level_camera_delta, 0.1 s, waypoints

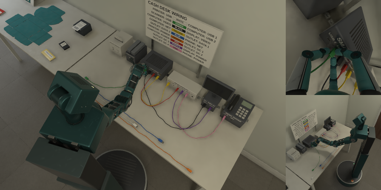R -20 1238 1010, 45 70 56, 89 -34 -29, 20, tips 0 -20 152, 12 7 151, -17 10 153. Base. Camera 1292, -2 85 53, 100 3 0

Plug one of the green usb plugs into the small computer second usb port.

R490488488500500500509t500499500i511506503m499501500 B500500500
